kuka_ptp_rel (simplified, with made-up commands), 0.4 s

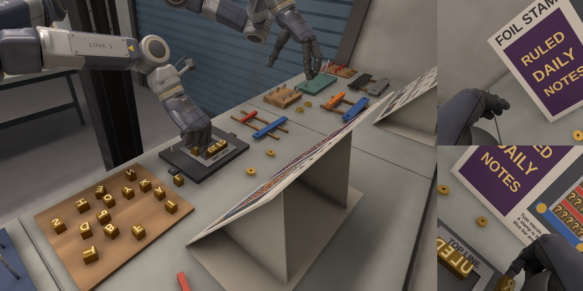R joints 36 82 -106 113 39 -71 83, 461 -78 927, 0 0 -100, 99 11 0, 8, tips 15 32 124, 16 64 125, 7 45 63, -10 42 56, -22 41 51. L joints 40 73 -57 100 48 -98 40, 543 188 1089, 0 0 -100, -100 0 0, 96, tips 15 12 123, 21 -106 124, 4 -106 125, -13 -107 122, -28 -104 102. Torso joints 605. Base. Camera 825 -433 1305, -51 63 -59, 75 66 5

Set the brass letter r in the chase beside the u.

R: PTP_REL {A1 -8.12, A2 -2.47, A3 0.76, A4 -3.70, A5 -1.36, A6 -5.58, A7 6.11}
R: GRIP(0.0)
